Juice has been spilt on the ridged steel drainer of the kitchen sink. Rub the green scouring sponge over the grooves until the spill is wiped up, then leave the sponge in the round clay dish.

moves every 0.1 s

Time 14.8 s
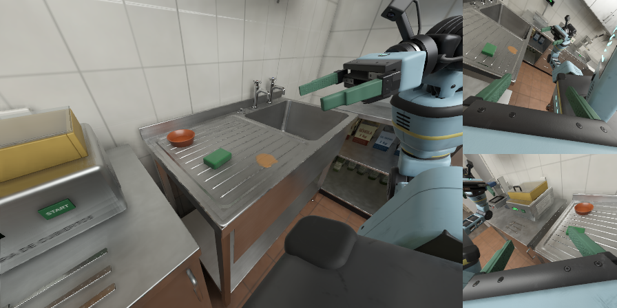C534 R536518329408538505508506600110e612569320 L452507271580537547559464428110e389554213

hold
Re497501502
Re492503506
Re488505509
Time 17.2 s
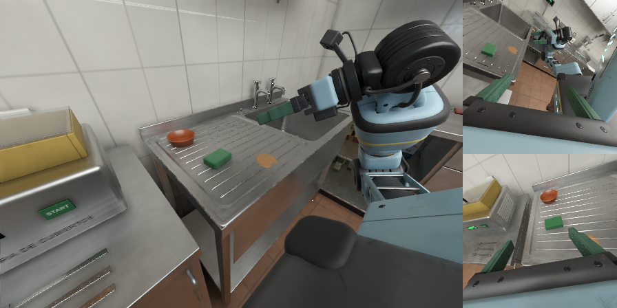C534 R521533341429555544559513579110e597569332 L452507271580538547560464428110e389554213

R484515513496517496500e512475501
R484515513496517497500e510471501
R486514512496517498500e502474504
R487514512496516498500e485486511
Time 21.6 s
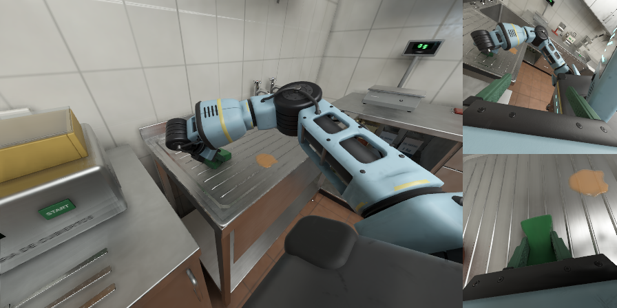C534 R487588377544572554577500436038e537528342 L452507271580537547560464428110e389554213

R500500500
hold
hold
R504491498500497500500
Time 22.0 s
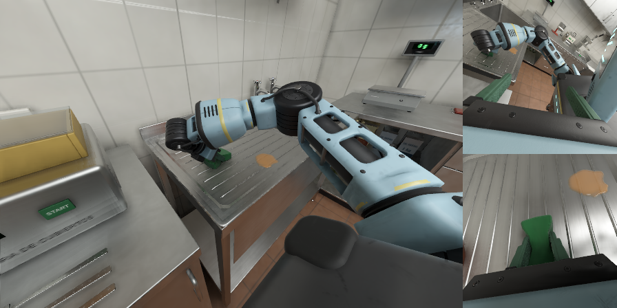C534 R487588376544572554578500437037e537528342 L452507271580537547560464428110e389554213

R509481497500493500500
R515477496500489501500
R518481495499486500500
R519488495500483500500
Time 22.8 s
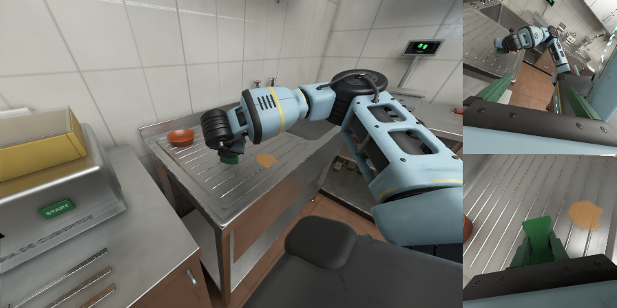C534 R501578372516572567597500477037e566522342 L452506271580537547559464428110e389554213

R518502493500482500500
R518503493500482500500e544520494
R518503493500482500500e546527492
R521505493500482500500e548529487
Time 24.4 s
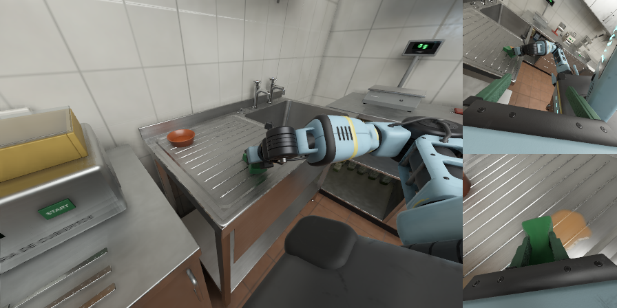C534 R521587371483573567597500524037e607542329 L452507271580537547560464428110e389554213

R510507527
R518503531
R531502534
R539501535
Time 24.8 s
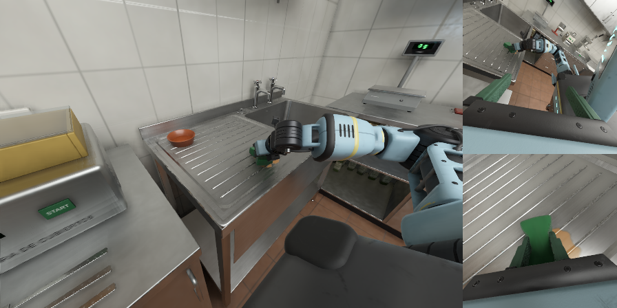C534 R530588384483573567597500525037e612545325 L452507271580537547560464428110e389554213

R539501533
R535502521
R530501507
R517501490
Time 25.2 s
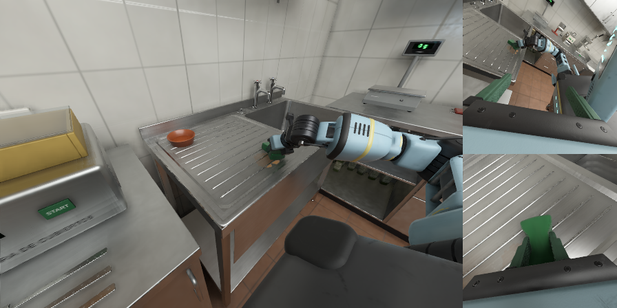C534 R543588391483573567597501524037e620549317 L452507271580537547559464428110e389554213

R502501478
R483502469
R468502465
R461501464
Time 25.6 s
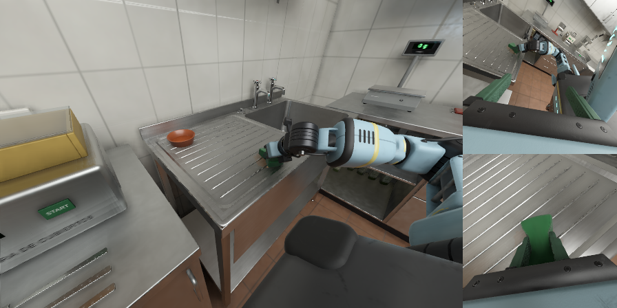C534 R535588378483572567597500524037e620549317 L452507271580537547560464428110e389554213

R461501467
R464502478
R470502493
R483501510
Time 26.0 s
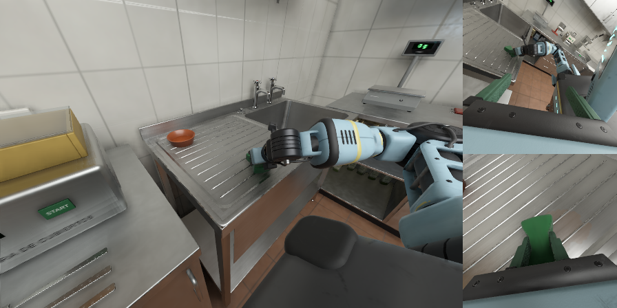C534 R522588372483572567597500524037e610544327 L452507271580538547560464428110e389554213

R497501522
R516501530
R531502534500500500500
R538502535
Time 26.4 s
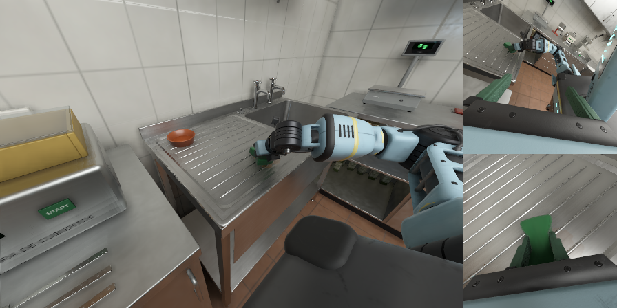C534 R528588383483573567597500524037e612545325 L452507271580537547560464428110e389554213

R539501533
R536501521
R532501510
R530501513
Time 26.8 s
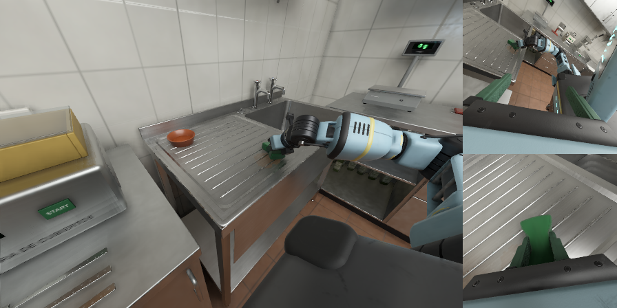C534 R544588393483573567597500525037e620548317 L452507271580537547559464428110e389554213

R529501520
R519502516
hold
hold
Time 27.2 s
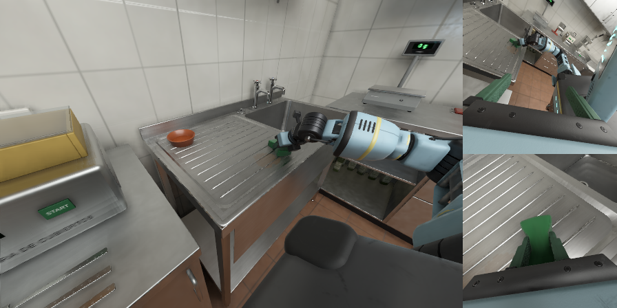C534 R550588398483572567597500525037e622548314 L452507271580537547560464428110e389554213

hold
R492493502
R482484503
R470474505
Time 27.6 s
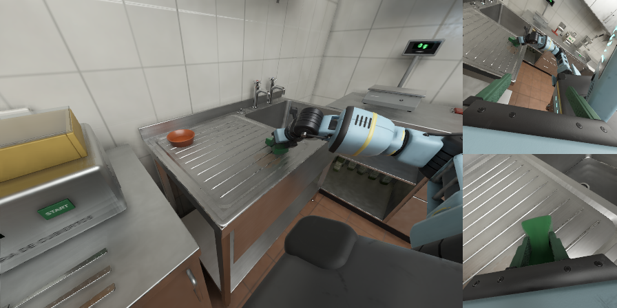C534 R545584399483573567597500524037e620547317 L452507271580538547560464428110e389554213

R463469506501500500500
R457471507
R453477507
R449486506
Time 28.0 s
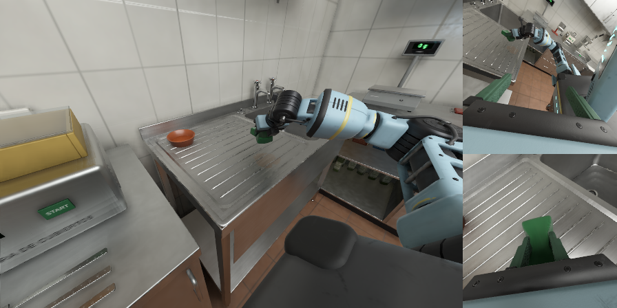C534 R526573401483572567597500525037e607543329 L452507271580538547560464428110e389554213

R447494506e459485526 Le500499500
R447499506501500500500e456485524
R447499506
R447501505
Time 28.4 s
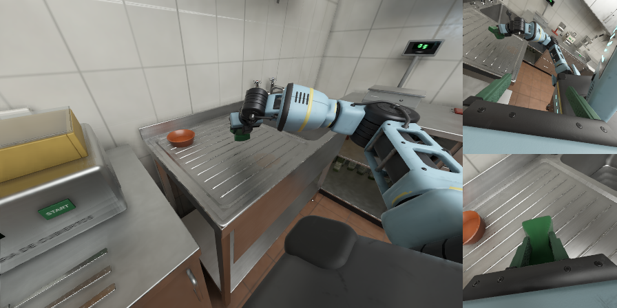C534 R504572404483572568597500524037e589537339 L452507271580538547560464428110e389554213

R447500506
R447499506
R447500505e449494509
R447500505501500500500e449493505
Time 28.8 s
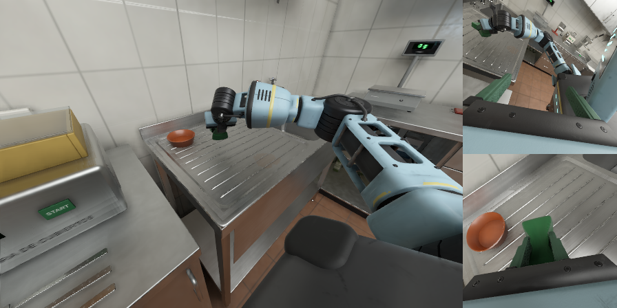C534 R481572406483572568597500524037e567535345 L452507271580538547560464428110e389554213

R447501506
R447501506
R447500506
R449499506501500501500
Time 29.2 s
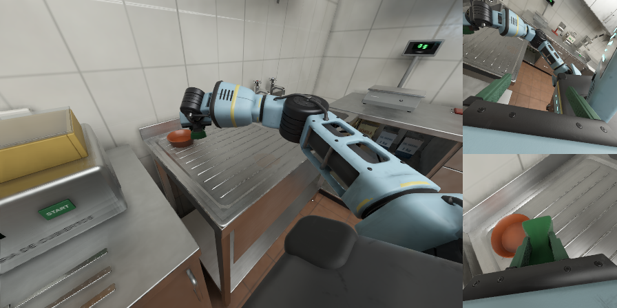C534 R458573408484572568597499524037e543534344 L452507271580538547560464428110e389554213

R453500505
R464500504
R475500503
R488499502
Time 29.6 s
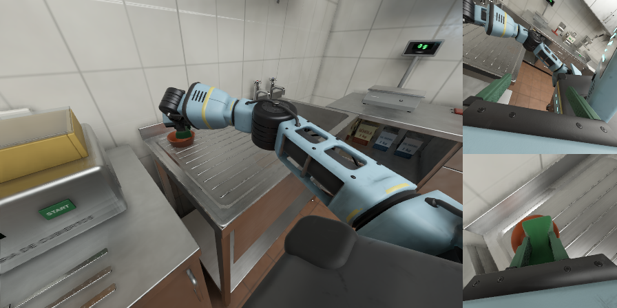C534 R445573409483571568597500524037e524536339 L452507271580538547560464428110e389554213

hold
hold
hold
R500500501
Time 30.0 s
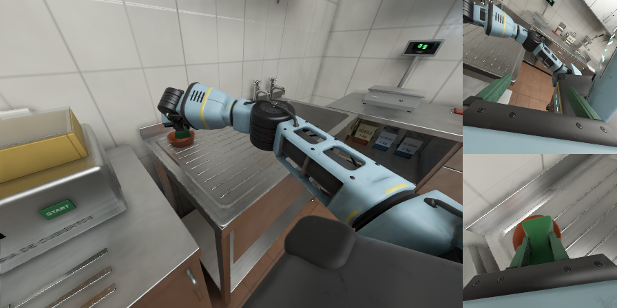C534 R443573409483571568597500524037e523536338 L452507271580537547560464428110e389554213

R496500505
R489501513
R486506515501500500500
R489514512
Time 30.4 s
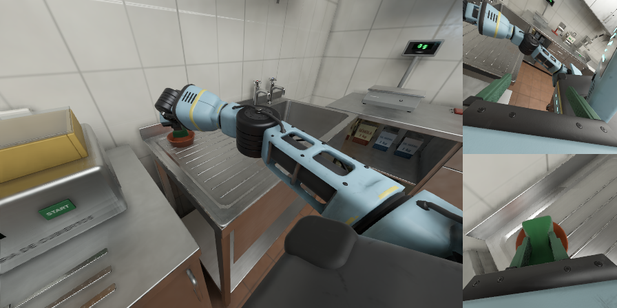C534 R439575414483571569597500524037e514538334 L452507271580537547560464428110e389554213

R495519507
R498521503
R499521501
R500520500
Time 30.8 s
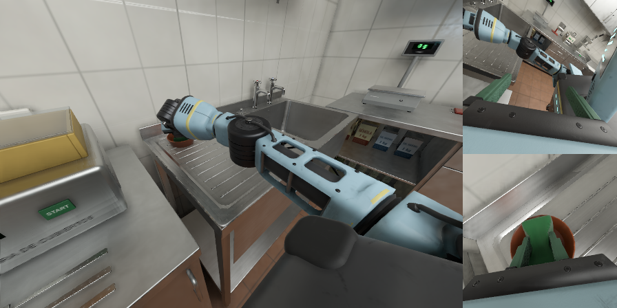C534 R438584415483570569597500524037e510543331 L452507271580538547560464428110e389554213

R500514500
R500508500
R500503500
hold
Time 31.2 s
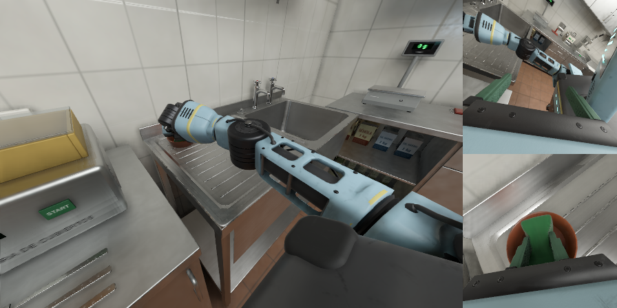C534 R438586415483570569597500524037e510545332 L452507271580537547560464428110e389554213

hold
R500501500499500500537
hold
hold
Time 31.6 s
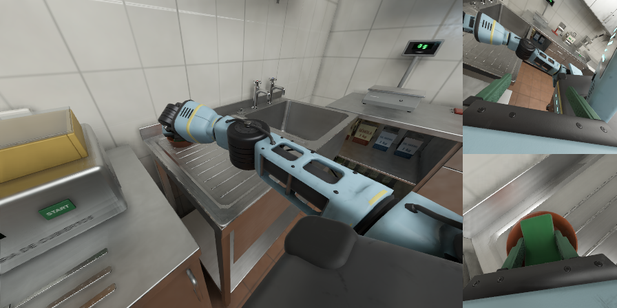C534 R438586415483571569597500524064e510545331 L452507271580537547560464428110e389554213

hold
hold
hold
R501494499
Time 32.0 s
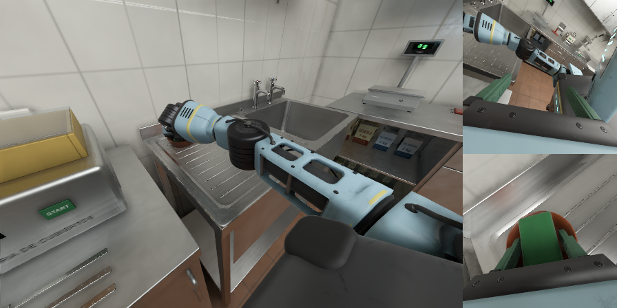C534 R438586415483571569597500524074e510545331 L452507271580537547560464428110e389554213

R501485497
R502477494
R502473490
R503470484500500500516
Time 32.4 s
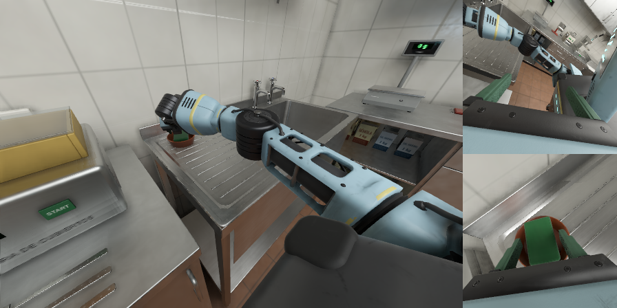C534 R439576412483570569597500524074e514540334 L452507271580537547559464428110e389554213

R505468477
R507468472500500500526
R507470470
R505475473499500500506e516482503
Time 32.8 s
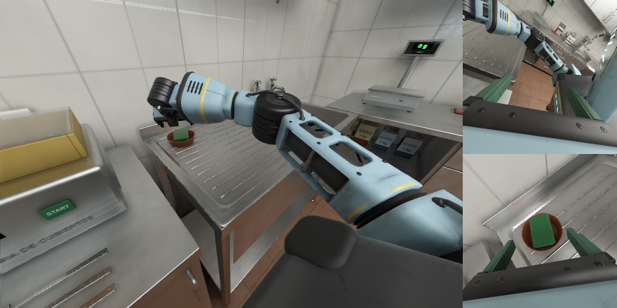C534 R442563400483570569597500524110e524531338 L452507271580537547559464428110e388554213

R504482480e510485501
R503489488
hold
hold
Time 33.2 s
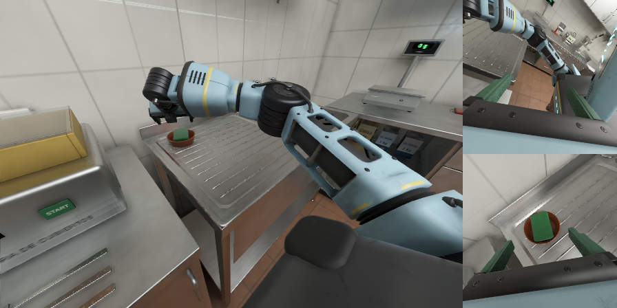C534 R443559396483571569597500524110e528527338 L452507271580537547560464428110e389554213

hold
hold
hold
hold
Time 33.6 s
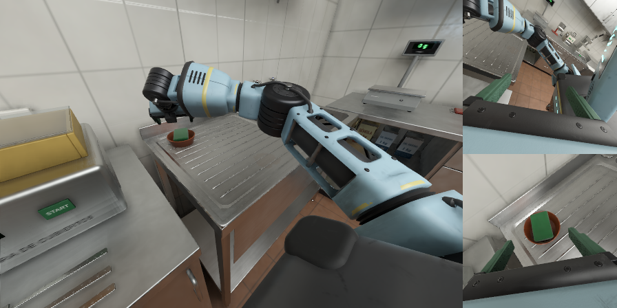C534 R443559396483571569597500524110e527527338 L452507271580537547560464428110e389554213

hold
hold
hold
hold
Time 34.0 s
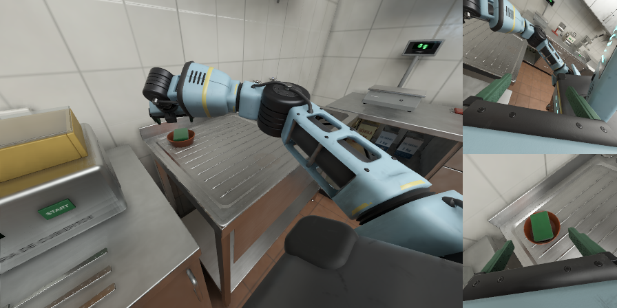C534 R443559396483571569597500524110e527527338 L452507271580537547560464428110e389554213

hold
hold
hold
hold
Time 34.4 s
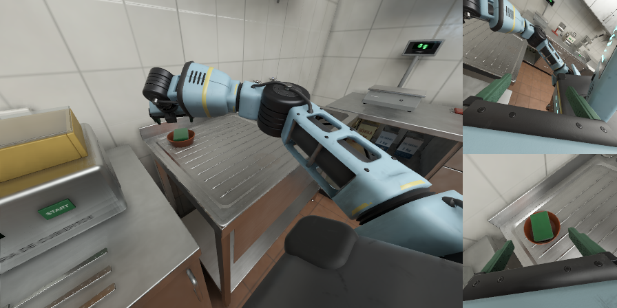C534 R443559396483571569597500524110e527527338 L452507271580537547560464428110e389554213

hold
hold
hold
hold
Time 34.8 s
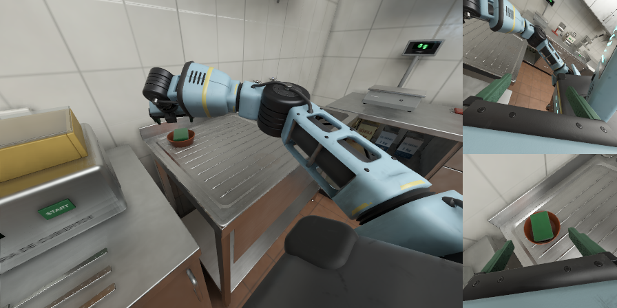C534 R443559396483571569597500524110e527527338 L452507271580537547560464428110e389554213

done
